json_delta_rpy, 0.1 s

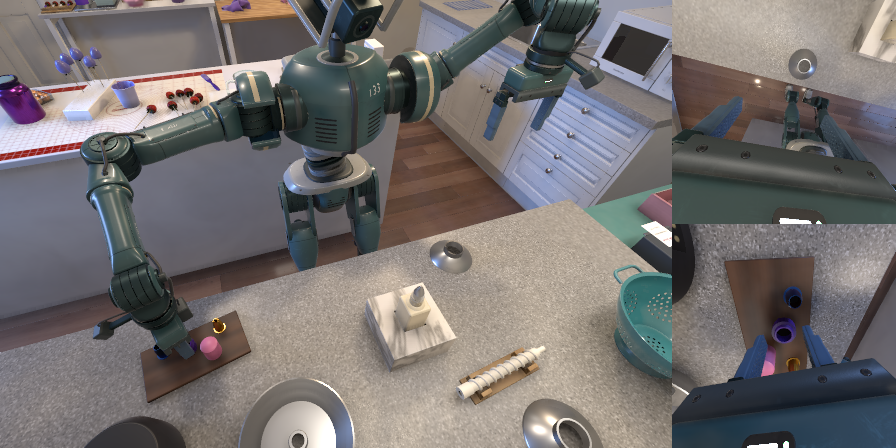R 441 -485 49, -1 0 -100, -94 -34 1, 50. L 367 267 356, 0 0 -100, 0 -100 0, 110. Base. Camera 808 -284 705, -64 24 -73, 34 94 1

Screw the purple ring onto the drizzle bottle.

{"right": {"position": {"x": 0.6, "y": 0.3, "z": -6.3}}}
